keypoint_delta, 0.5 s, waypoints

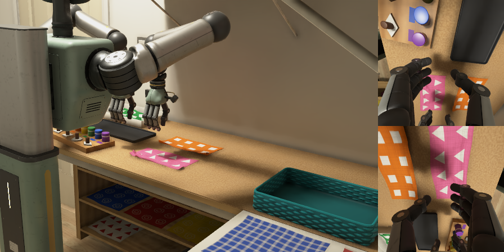R -108 468 1617, 2 100 4, -55 5 -83, 39, tips 0 -30 146, 23 27 147, 0 27 147, -23 28 147. L -253 470 1708, 3 100 5, 56 -5 83, 39, tips 0 29 145, 23 -28 147, 0 -28 147, -23 -28 147. Base. Camera 1373, 1 28 96, 100 -3 0

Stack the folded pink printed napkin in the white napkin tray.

R499500500504500503499500496t500500500i500499500m500499500r500499500 L499500500503500504499500496t500500500i500500500m500500500r500500500 B472403477
